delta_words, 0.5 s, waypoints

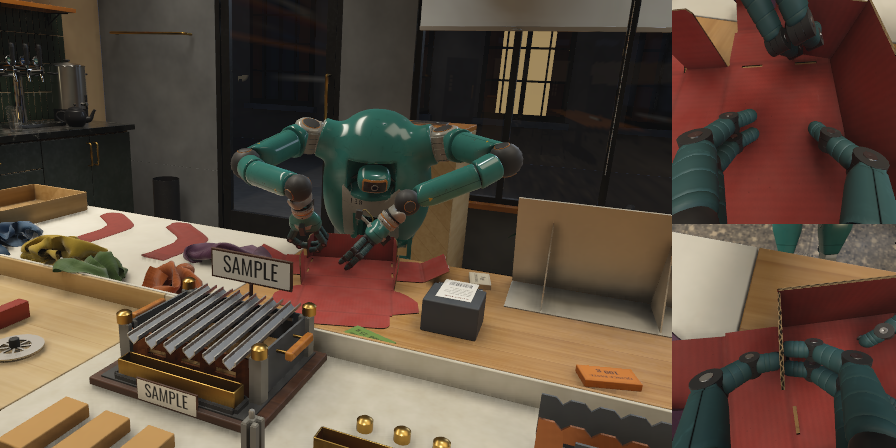R -55 493 1514, 14 86 49, 98 -5 -18, 0, tips 0 -10 127, 12 6 129, -12 5 131. L 53 507 1471, -67 74 2, 14 10 98, 55, tips 0 36 145, 12 -37 146, -12 -36 147. Base. Camera 530, 1 26 96, 100 -4 0

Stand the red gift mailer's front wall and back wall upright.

R left 1 down 6 away 2 tipaway 1 open 20t500489502i500512501m500514500 L right 3 down 12 away 4 tipright 1 open 18t500516501i500500500m500496500 B500500500
